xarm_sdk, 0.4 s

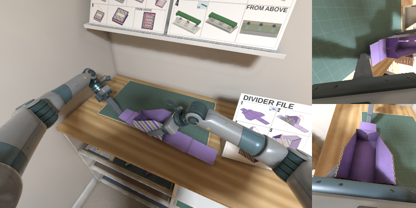R 585 99 63, 23 63 -74, 94 -34 0, 88. L 667 319 33, -24 -66 -71, -25 -67 70, 0. Base. Head 10 43. Camera 138 16 649, 71 13 -69, 18 -98 0
right.set_servo_cartesian([584.6, 99.1, 62.9, -179.9, -42.0, 69.8])
right.set_gripper_position(584)
left.set_servo_cartesian([667.0, 319.5, 33.2, 135.2, 0.0, -20.3])
left.set_gripper_position(0)
base.move(0.0, 0.0, 0.0)
head.move(10.3, 43.2)

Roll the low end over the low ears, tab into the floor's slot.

right.set_servo_cartesian([584.6, 99.0, 63.3, -179.9, -42.0, 69.8])
right.set_gripper_position(556)
left.set_servo_cartesian([658.3, 297.5, 50.4, 135.1, 0.0, -20.2])
left.set_gripper_position(3)
